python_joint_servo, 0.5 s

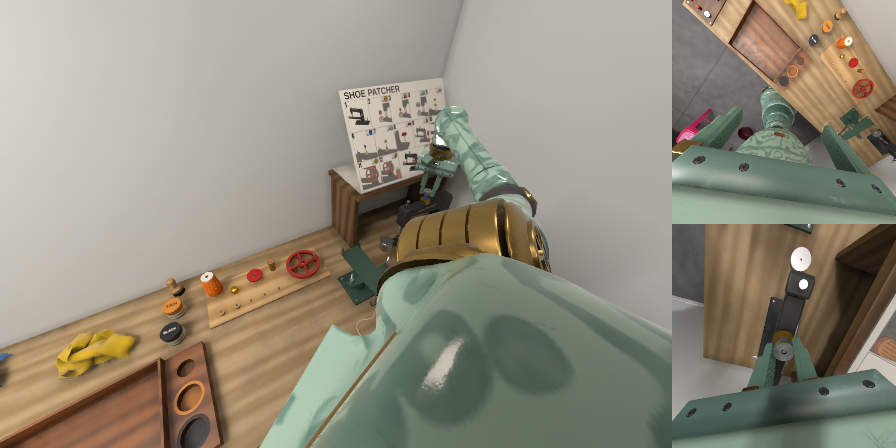R joints -35 61 71 68 110 -136 -88, 134 -758 1039, 1 3 -100, 100 -3 1, 24. L joints 140 12 -100 76 -91 125 -160, 410 38 1367, 0 0 -100, 0 -100 0, 110. Torso joints 405. Base. Head -60 42. Camera 86 -72 1449, 37 -64 -67, -87 -50 0
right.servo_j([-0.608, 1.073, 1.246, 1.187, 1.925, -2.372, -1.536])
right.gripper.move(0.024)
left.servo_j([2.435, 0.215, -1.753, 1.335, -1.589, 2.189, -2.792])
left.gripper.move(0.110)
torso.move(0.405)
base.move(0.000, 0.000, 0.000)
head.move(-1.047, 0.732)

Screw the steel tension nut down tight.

right.servo_j([-0.799, 1.108, 1.268, 1.177, 1.976, -2.222, -0.484])
right.gripper.move(0.000)
left.servo_j([2.435, 0.213, -1.753, 1.333, -1.589, 2.189, -2.792])
